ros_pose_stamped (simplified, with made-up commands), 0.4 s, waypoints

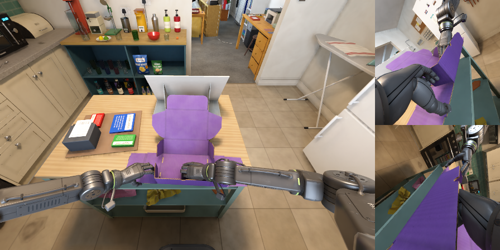R 415 -27 872, 43 0 -90, 6 100 3, 81, tips 12 -11 103, 17 89 103, 3 89 105, -10 90 102, -23 86 87. L 388 170 893, 21 -31 -93, -52 77 -37, 59, tips 13 -3 104, 18 -73 105, 3 -76 105, -11 -76 102, -23 -76 91. Base. Head 0 47. Camera 130 1 1493, 68 0 -73, 0 -100 0
right_pose: {position: {x: 0.4151, y: -0.0275, z: 0.8716}, orientation: {x: 0.034, y: 0.975, z: 0.006, w: 0.219}}
right_gripper: {position: 0.0806}
right_thumb: {thumb_x: 0.0116, thumb_y: -0.0114, thumb_z: 0.1029}
right_index: {index_x: 0.0165, index_y: 0.0894, index_z: 0.1034}
right_middle: {middle_x: 0.0032, middle_y: 0.0894, middle_z: 0.1053}
right_ring: {ring_x: -0.0105, ring_y: 0.0900, ring_z: 0.1024}
right_little: {little_x: -0.0235, little_y: 0.0860, little_z: 0.0868}
left_pose: {position: {x: 0.3876, y: 0.1701, z: 0.8928}, orientation: {x: -0.286, y: 0.939, z: -0.183, w: 0.054}}
left_gripper: {position: 0.0591}
left_thumb: {thumb_x: 0.0127, thumb_y: -0.0032, thumb_z: 0.1043}
left_index: {index_x: 0.0178, index_y: -0.0734, index_z: 0.1049}
left_middle: {middle_x: 0.0028, middle_y: -0.0764, middle_z: 0.1053}
left_ring: {ring_x: -0.0106, ring_y: -0.0760, ring_z: 0.1020}
left_little: {little_x: -0.0230, little_y: -0.0759, little_z: 0.0914}
base: {forward: 0.0000, left: 0.0000, turn_left: 0.000}
head: {pan: 0.001, tilt: 0.819}

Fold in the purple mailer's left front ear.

right_pose: {position: {x: 0.4159, y: -0.0281, z: 0.8662}, orientation: {x: 0.033, y: 0.976, z: 0.003, w: 0.216}}
right_gripper: {position: 0.0736}
right_thumb: {thumb_x: 0.0154, thumb_y: -0.0093, thumb_z: 0.1039}
right_index: {index_x: 0.0210, index_y: 0.0834, index_z: 0.1052}
right_middle: {middle_x: 0.0032, middle_y: 0.0893, middle_z: 0.1053}
right_little: {little_x: -0.0237, little_y: 0.0868, little_z: 0.0861}
left_pose: {position: {x: 0.3711, y: 0.1288, z: 0.9053}, orientation: {x: -0.193, y: 0.976, z: -0.096, w: 0.017}}
left_gripper: {position: 0.0604}
left_thumb: {thumb_x: 0.0127, thumb_y: -0.0026, thumb_z: 0.1045}
left_index: {index_x: 0.0176, index_y: -0.0766, index_z: 0.1054}
left_middle: {middle_x: 0.0037, middle_y: -0.0757, middle_z: 0.1053}
left_ring: {ring_x: -0.0107, ring_y: -0.0761, ring_z: 0.1020}
left_little: {little_x: -0.0233, little_y: -0.0771, little_z: 0.0914}
base: {forward: 0.0000, left: -0.0001, turn_left: 0.000}
